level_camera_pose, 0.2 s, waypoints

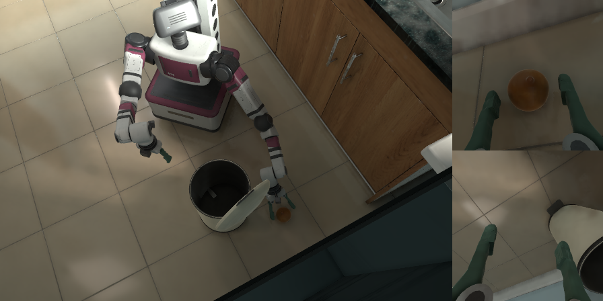R -333 1218 506, 0 100 0, 95 0 -31, 100. L 206 1572 350, 35 66 -67, -88 0 -47, 100. Camera 1618, -4 92 39, 100 4 0
R417805376500600500595500469100 L551893338535566433412500453100

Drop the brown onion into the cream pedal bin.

L552896335535566433412500453100
